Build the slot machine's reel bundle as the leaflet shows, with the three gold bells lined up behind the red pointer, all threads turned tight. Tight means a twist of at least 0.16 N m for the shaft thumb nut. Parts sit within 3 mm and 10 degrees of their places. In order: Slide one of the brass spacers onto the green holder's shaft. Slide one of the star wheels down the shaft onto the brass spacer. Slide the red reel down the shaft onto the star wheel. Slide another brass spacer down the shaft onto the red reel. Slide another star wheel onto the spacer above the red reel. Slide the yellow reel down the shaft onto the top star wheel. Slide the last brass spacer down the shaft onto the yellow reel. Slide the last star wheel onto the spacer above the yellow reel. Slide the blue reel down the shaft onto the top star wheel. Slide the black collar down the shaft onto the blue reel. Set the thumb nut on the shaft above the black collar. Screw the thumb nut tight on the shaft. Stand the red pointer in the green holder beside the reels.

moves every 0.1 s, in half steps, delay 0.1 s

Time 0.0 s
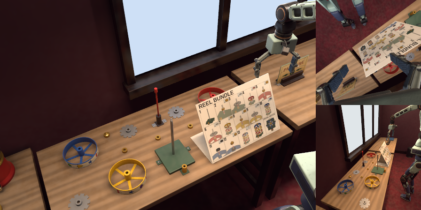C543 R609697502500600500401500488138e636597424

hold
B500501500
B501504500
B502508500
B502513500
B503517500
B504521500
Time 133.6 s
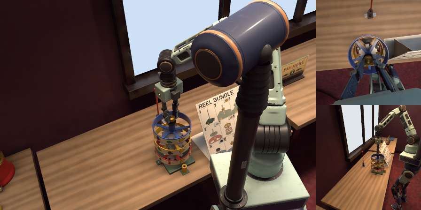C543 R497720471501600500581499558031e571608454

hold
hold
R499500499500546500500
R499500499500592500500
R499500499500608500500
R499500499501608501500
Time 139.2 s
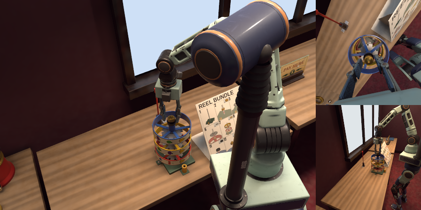C543 R497721471501600500598499482045e565603445

R500500500500392500500
R500500500500398500500
R500500500500438500500
hold
R500500500500498500500
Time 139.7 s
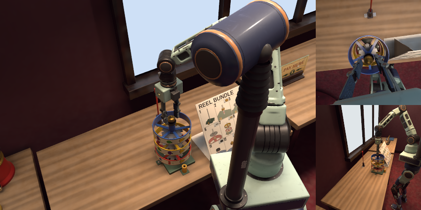C543 R497721471501600500581499558045e571608454

R500500500500500500460
R500500500500500500460
R500500500500500500460
R500500500500500500467
hold
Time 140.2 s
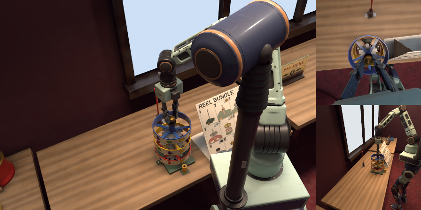C543 R497721471501600500581499559031e571608454

hold
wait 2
R499500499500548500500
R499500499500594500500
R499500499501608501500
R499500499501608501500
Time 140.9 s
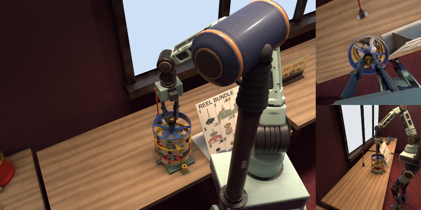C543 R497721471501600500596499527031e568605451

R499500499500610500500
R499500499500610500500
R497500497500608500500
R497500497500610500500
R497500497500610500500
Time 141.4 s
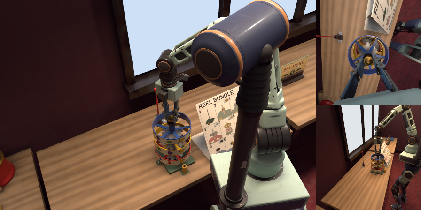C543 R497721471501600499573499431031e563601442

R496500499500608500500
R496500499500608500500
R496500499501608501500
R496500499501610501500
R496500499500610503500
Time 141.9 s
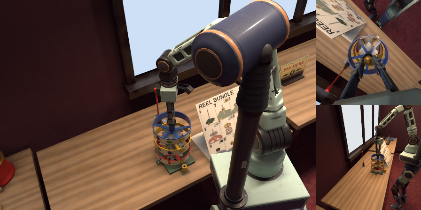C543 R497721471500600499477500403031e559600436

R497500500499608501500
R497500500500608500500
R497500500500612500500
R497500500501610501500
R497500500500610500500
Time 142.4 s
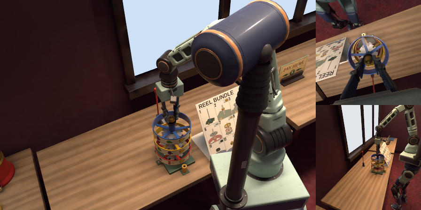C543 R497721471500600500404500471031e556599432

R497500500500610500500
R497500500501608501500
R497500500501610501500
R497500500499608501500
R497500500500610503500
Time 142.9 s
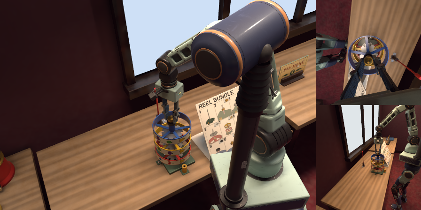C543 R497721471500600501427500568031e554598429

R497500500501610501500
R497500500500602500514
R499500499500564500500
R499500499500520500500
hold
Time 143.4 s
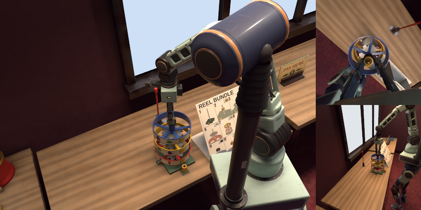C543 R497721471500600500507500600037e552598427

R501502501500492500500
R501502501500456500500
R500500500500416500500
R500500500500398500500e513500512
R500500500500396500500
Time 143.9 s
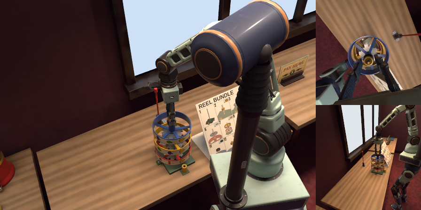C543 R497721471500600500475500597045e552598427

R501500501500394500500
R500500500500396500500
R500500500500396500500
R500500500500394500500
R500500500500396500500
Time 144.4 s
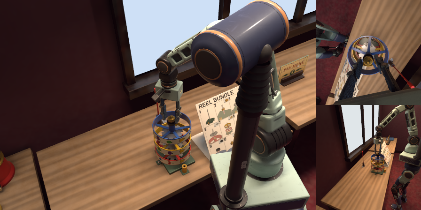C543 R497721471500600500405500531045e555599430

R500500500500396500500
R500500500500396500500
R500500500500396500500
R500500500500396500500
R500500500500396500500
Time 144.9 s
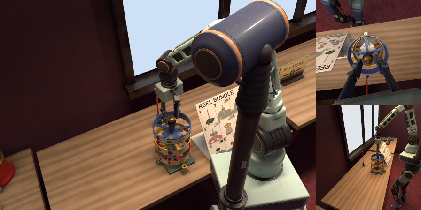C543 R497721471500600500423500437045e557599433

R500500500500396500500
R500500500500396500500
R500500500500394500500e515506522
R500500500500394500500
R501500501500396500500
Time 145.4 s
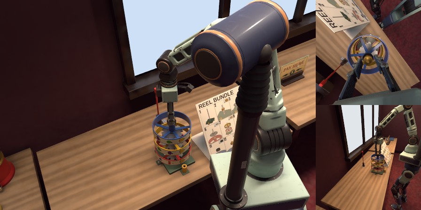C543 R497721471500600499512499401045e560600438

R500500500500394500500
R500500500500396500500
R500500500500396500500
R500502500500396500500
R500500500500396500500e522516535
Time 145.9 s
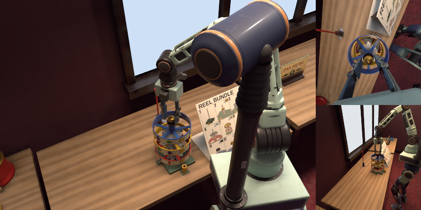C543 R497721471500600499590499457045e564602444

R500500500500394500500
R501500501500396500500
R500502500500394500500
R500500500500404500500
R500500500500440500500
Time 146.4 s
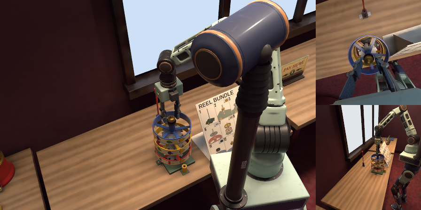C543 R497721471501600500585499553045e570607454

hold
R500500500500498500500
R500500500500500500460
R500500500500500500460
R500500500500500500460
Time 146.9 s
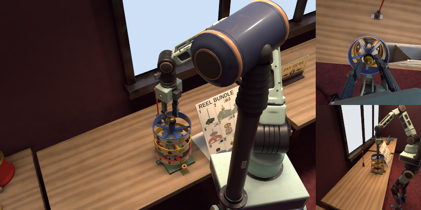C543 R497721471501600500568499574045e572609457

R500500500500500500461
hold
hold
hold
hold
R500500497500546500500
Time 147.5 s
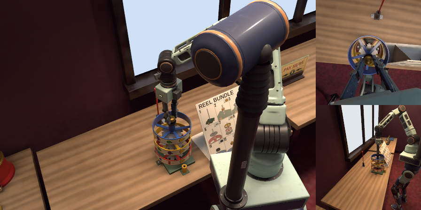C543 R497721471501600500568499574031e572609457

R500500497500592500500
R500500497500608500500
R500500497500608500500
R500500497500610500500
R497500497500608500500
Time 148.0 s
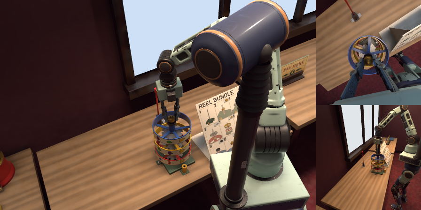C543 R497721471501600500600499507031e567604448

R497500497500610500500
R497500497500608500500
R497500497500608500500
R497500497500608500500
R496500499500610500500
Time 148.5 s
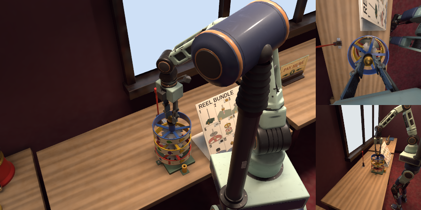C543 R497721471501600499558499418031e562601440

R496500499500610500500
R496500499501610501500
R496500499501608501500
R496500499500608503500
R494500500501608501500
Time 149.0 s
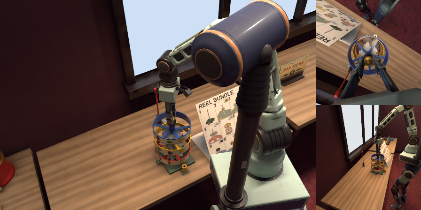C543 R497721471500600499458500409031e558600435

R494500500500608500500
R496500502499608501500
R496500502501608501500
R499500499500608500500
R497500497500610500500
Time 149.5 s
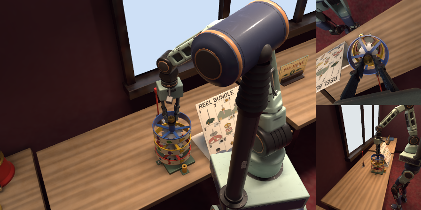C543 R497721471500600500401500488031e556599431

R497500497500610500500
R497500500501612501500
R499502501501610501500
R499502501499612501500
R499500501499604501500
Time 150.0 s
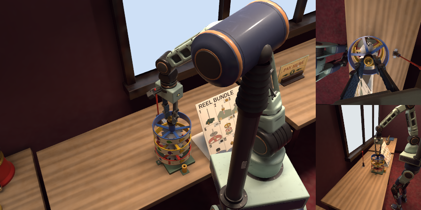C543 R497721471500600501439499579032e553599428

R500500500500568500500
R500500500500532500500
R501500501500512500500
hold
hold
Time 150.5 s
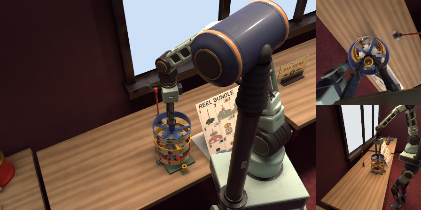C543 R497721471500600500488500599031e552599427

R501500501501516499500
R501500501501528499500
R500500500500520500500
hold
hold
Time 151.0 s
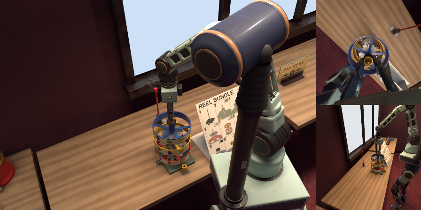C543 R497721471500600500501500600031e552599427

R500500500500500500515
hold
hold
hold
R499498501
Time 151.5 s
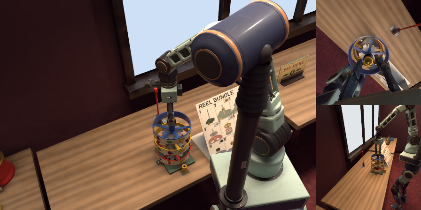C543 R497721471500600500502500600046e552599427

R496482504
R493466507500498500500
R493468513501490499500
R493480521500480497500
R494486530500472497500
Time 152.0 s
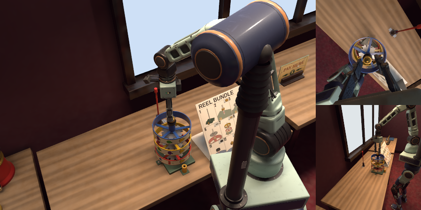C543 R496716473501600501498499600046e553598426

R492488534501466496500
R494488533501464496500
R494490533501464496500
R495490531501464496500e495508523
R494492527501466496500
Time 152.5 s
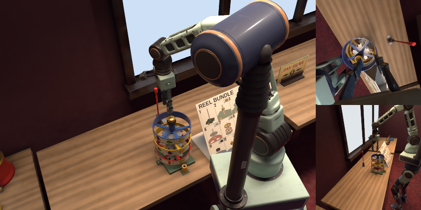C543 R494712482504600502467499594046e550600431

R495492526501466496500
R494492524504464496500
R495494523504464496500
R495494523503464497500
R495494523503466497500
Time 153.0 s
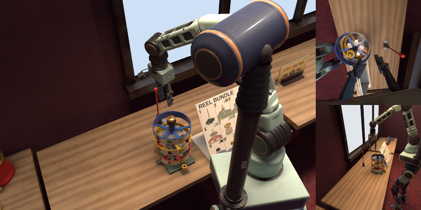C543 R492710489507600506437500578046e549602435

R495494523504466498500
R493498521504464498500
R493498521504464496500
R495498520504464496500
R495500520504466498500
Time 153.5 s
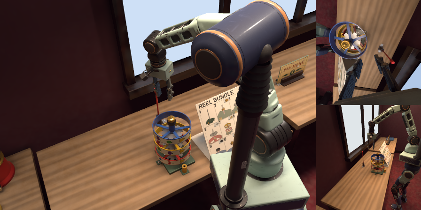C543 R491709495507599511415500552046e548603437

R496500521504466498500
R496500521504464498500
R495500520506464500500
R496502521506464500500
R495502523506466500500
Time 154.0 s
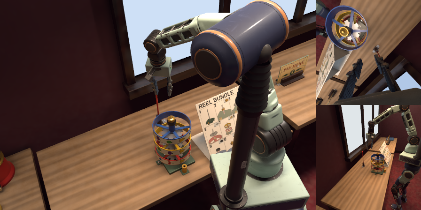C543 R490709500504598517402500521046e549603439

R495502523503466500500
R495502523503464500500
R495502523504464501500
R495502523504464501500
R495502526504464501500
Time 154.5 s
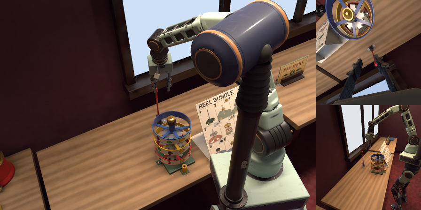C543 R488709507497598521401500487046e551604441

R495504528504466501500
R494504530506466503500
R494504530506466503500
R492504531504464501500
R492506537503464503500
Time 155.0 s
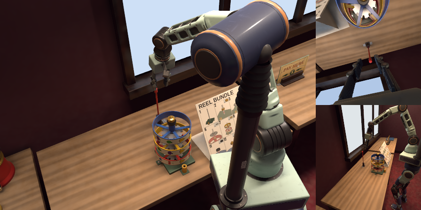C543 R487710514488597523411500454046e554605446

R492506537504466504500
R495508528503472503500
R495508520503480503500
R495508511501490501500
R497502506500496500500
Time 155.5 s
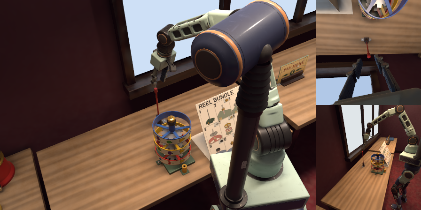C543 R485712523480596521427500431046e557609453

R500500500500498500500e506502506
Re507502504
hold
hold
R496510502
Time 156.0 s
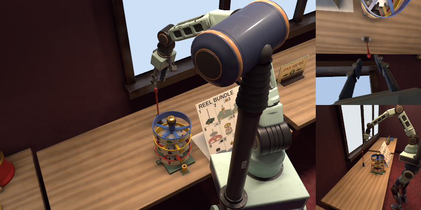C543 R485713523479596521429500430046e558610455

R493520504
R490532507
R489540509
R490538507
R492532506501500499492
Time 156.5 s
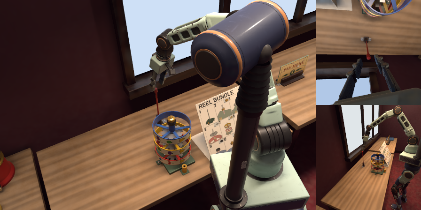C543 R483719525479596521429500430046e556613458

R494524506
R496520504
hold
hold
R500500500
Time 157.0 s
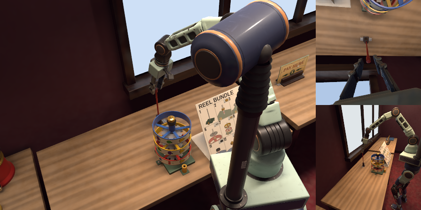C543 R481726526480596521429501430038e553616461

R500500500500500500462
hold
hold
hold
hold
